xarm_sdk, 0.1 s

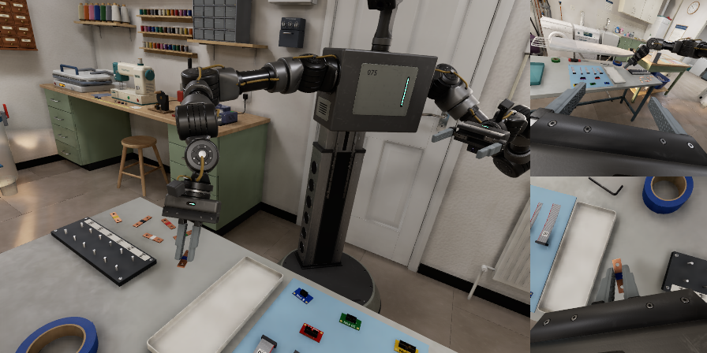R 551 -658 883, 46 -18 -87, -27 -96 5, 14. L 456 29 1096, 26 -95 -20, -96 -27 3, 110. Camera 1066 -627 1292, -89 22 -40, 21 98 8
right.set_servo_cartesian([551.1, -657.5, 882.7, 176.4, -29.5, -13.9])
right.set_gripper_position(108)
left.set_servo_cartesian([456.1, 29.2, 1096.4, 170.8, -78.5, -65.3])
left.set_gripper_position(850)

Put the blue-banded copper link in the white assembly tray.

right.set_servo_cartesian([592.7, -618.7, 877.5, 178.0, -26.1, -15.2])
right.set_gripper_position(3)
left.set_servo_cartesian([456.1, 29.4, 1096.3, 170.7, -78.5, -65.2])
